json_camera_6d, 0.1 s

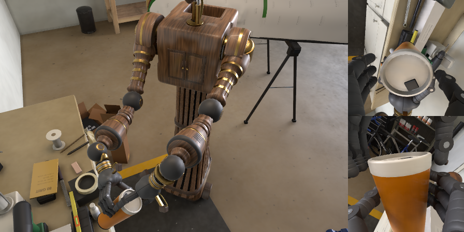R -188 325 931, 49 79 -37, -63 2 -78, 71, tips 0 -48 144, 23 42 146, 0 41 147, -23 40 147. L -148 298 905, -61 61 51, -62 3 -78, 105, tips 0 62 145, 23 -60 147, 0 -60 146, -23 -60 146. Camera 1165, 1 -71 -70
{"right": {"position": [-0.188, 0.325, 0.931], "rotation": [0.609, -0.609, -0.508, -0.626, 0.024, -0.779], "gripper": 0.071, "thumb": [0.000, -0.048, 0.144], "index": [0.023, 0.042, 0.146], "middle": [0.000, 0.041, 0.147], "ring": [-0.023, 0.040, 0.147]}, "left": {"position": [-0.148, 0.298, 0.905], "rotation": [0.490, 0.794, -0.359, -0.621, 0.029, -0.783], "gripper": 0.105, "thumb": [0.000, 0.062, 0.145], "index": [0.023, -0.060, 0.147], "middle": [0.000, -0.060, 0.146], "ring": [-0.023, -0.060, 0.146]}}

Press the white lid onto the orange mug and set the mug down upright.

{"right": {"position": [-0.191, 0.325, 0.932], "rotation": [0.608, -0.609, -0.509, -0.629, 0.022, -0.777], "gripper": 0.056, "thumb": [0.000, 0.004, 0.128], "index": [0.023, 0.014, 0.141], "middle": [0.000, 0.011, 0.140], "ring": [-0.023, 0.010, 0.141]}, "left": {"position": [-0.140, 0.289, 0.895], "rotation": [0.491, 0.795, -0.357, -0.620, 0.030, -0.784], "gripper": 0.104, "thumb": [0.000, 0.062, 0.145], "index": [0.023, -0.061, 0.146], "middle": [0.000, -0.061, 0.146], "ring": [-0.023, -0.061, 0.146]}}
